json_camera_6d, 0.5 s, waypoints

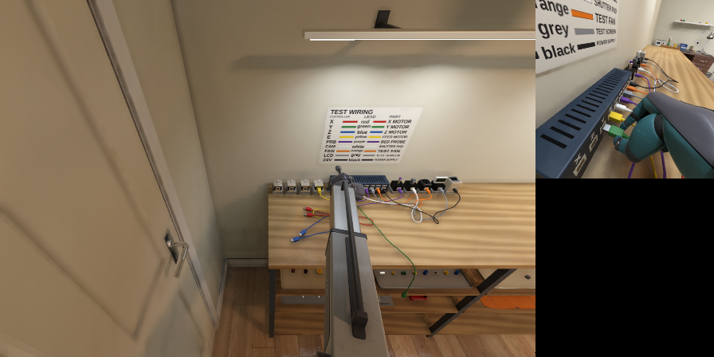R 411 72 1183, -1 34 94, 100 0 1, 0, tips 16 35 122, 16 61 122, 7 32 71, -8 29 64, -17 31 57. Base. Camera 1704, 0 -77 -64
{"arm": {"position": [0.411, 0.072, 1.183], "rotation": [-0.008, -0.939, 0.345, 1.000, -0.004, 0.013], "gripper": 0.000, "thumb": [0.016, 0.035, 0.122], "index": [0.016, 0.061, 0.122], "middle": [0.007, 0.032, 0.071], "ring": [-0.008, 0.029, 0.064], "little": [-0.017, 0.031, 0.057]}, "base": [0.000, 0.000, 0.000]}

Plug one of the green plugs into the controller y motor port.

{"arm": {"position": [0.411, 0.069, 1.186], "rotation": [-0.008, -0.939, 0.344, 1.000, -0.004, 0.013], "gripper": 0.001, "thumb": [0.017, 0.041, 0.120], "index": [0.017, 0.053, 0.120], "middle": [0.007, 0.032, 0.071], "ring": [-0.009, 0.030, 0.063], "little": [-0.016, 0.031, 0.057]}, "base": [0.000, 0.000, 0.000]}
